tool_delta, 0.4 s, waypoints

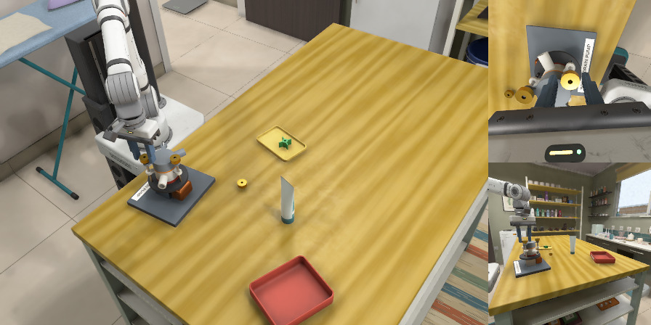R -335 851 912, 1 100 -1, -93 1 36, 37. Camera 1025, -5 70 71, 100 7 0

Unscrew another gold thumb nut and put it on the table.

R500500500500500525463
